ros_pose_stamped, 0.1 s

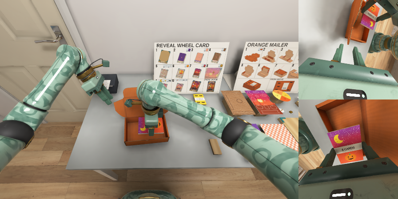R 409 -7 100, -1 -1 -100, 100 3 -1, 79. L 496 180 169, -21 -46 -87, -95 -11 29, 30. Base. Head 0 51. Camera 153 1 592, 63 0 -78, 0 -100 0
right_pose: {position: {x: 0.4091, y: -0.0067, z: 0.1005}, orientation: {x: -0.695, y: -0.719, z: 0.007, w: 0.002}}
right_gripper: {position: 0.0791}
left_pose: {position: {x: 0.4957, y: 0.1796, z: 0.1692}, orientation: {x: 0.744, y: -0.616, z: 0.067, w: 0.250}}
left_gripper: {position: 0.0304}
base: {forward: 0.0000, left: 0.0000, turn_left: 0.000}
head: {pan: 0.001, tilt: 0.889}

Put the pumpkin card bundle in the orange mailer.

right_pose: {position: {x: 0.4184, y: 0.0153, z: 0.1000}, orientation: {x: -0.673, y: -0.740, z: 0.002, w: 0.002}}
right_gripper: {position: 0.0692}
left_pose: {position: {x: 0.4955, y: 0.1792, z: 0.1695}, orientation: {x: 0.743, y: -0.616, z: 0.068, w: 0.250}}
base: {forward: 0.0000, left: -0.0001, turn_left: 0.000}
